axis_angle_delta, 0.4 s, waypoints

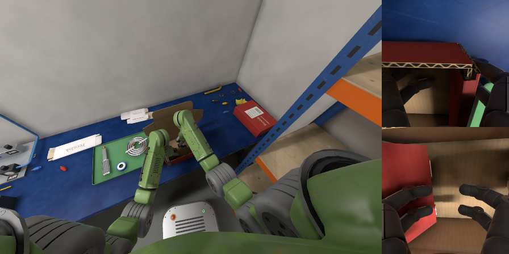R 497 -64 37, 2 -9 -100, -23 97 -9, 38, tips 18 -26 130, 18 28 131, -18 28 131, -18 -28 131. L 423 76 0, 1 -2 -100, -23 97 -2, 36, tips 18 26 131, 18 -27 131, -18 -27 131, -18 26 131. Base. Head -10 54. Camera 103 -12 752, 58 -10 -81, -17 -99 0

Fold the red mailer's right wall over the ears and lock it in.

right position: 0.2 -1.1 2.1; rotation: 1.00 0.05 0.05 0.5; gripper: 3.9; thumb: 0.0 -0.2 0.1; index: 0.0 0.0 0.0; middle: 0.0 0.0 0.0; ring: 0.0 0.0 0.0
left position: -0.2 0.1 -0.6; rotation: 0.88 0.44 -0.16 0.9; gripper: 3.4; thumb: 0.0 0.0 0.0; index: 0.0 0.1 0.2; middle: 0.0 -0.1 0.1; ring: 0.0 -0.1 0.0
base: 0.0 0.0 0.0
